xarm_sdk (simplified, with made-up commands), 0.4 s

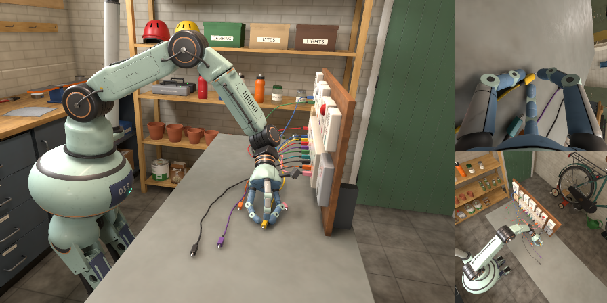R 583 -155 20, 14 -78 -62, -79 -46 40, 24, tips 0 -20 146, 18 10 146, -17 10 146. Base. Camera 621 -855 477, -19 91 -36, 98 22 3
arm.set_servo_cartesian([582.9, -155.1, 20.5, 146.7, -42.5, -36.0])
arm.set_gripper_position(145)
arm.move_thumb(0.0, -19.9, 146.1)
arm.move_index(17.9, 10.2, 146.2)
arm.move_middle(-17.1, 10.3, 146.4)
base.move(0.0, 0.0, 0.0)

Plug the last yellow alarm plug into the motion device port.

arm.set_servo_cartesian([582.1, -155.4, 18.0, 146.7, -42.4, -35.9])
arm.set_gripper_position(94)
arm.move_thumb(0.0, -16.1, 146.9)
arm.move_index(13.9, 8.2, 146.2)
arm.move_middle(-13.1, 7.3, 146.4)
base.move(0.1, 0.0, 0.0)
